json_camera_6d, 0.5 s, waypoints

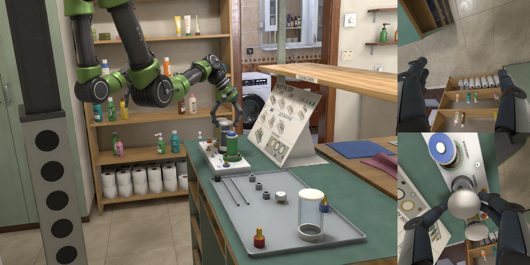R 108 -36 1392, 0 96 27, -100 -3 9, 52, tips 0 -35 145, 12 34 147, -12 34 147. L -283 -141 1706, 15 90 41, -97 7 21, 126, tips 0 75 145, 12 -74 147, -12 -74 147. Base. Camera 1345, -5 -96 -26
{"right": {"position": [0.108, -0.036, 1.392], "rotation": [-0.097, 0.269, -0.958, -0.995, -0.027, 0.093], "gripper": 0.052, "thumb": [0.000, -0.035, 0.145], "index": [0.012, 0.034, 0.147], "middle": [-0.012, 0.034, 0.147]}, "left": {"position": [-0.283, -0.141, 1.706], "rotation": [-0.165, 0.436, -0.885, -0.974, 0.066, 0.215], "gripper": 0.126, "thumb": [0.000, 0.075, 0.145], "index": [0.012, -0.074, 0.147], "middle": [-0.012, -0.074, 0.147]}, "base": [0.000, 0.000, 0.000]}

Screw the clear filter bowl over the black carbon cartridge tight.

{"right": {"position": [0.109, -0.037, 1.391], "rotation": [-0.729, 0.215, -0.650, -0.684, -0.197, 0.702], "gripper": 0.036, "thumb": [0.000, -0.026, 0.143], "index": [0.012, 0.027, 0.145], "middle": [-0.012, 0.027, 0.145]}, "left": {"position": [-0.284, -0.141, 1.706], "rotation": [-0.166, 0.436, -0.884, -0.975, 0.065, 0.215], "gripper": 0.126, "thumb": [0.000, 0.075, 0.145], "index": [0.012, -0.074, 0.147], "middle": [-0.012, -0.074, 0.147]}, "base": [0.000, 0.000, 0.000]}
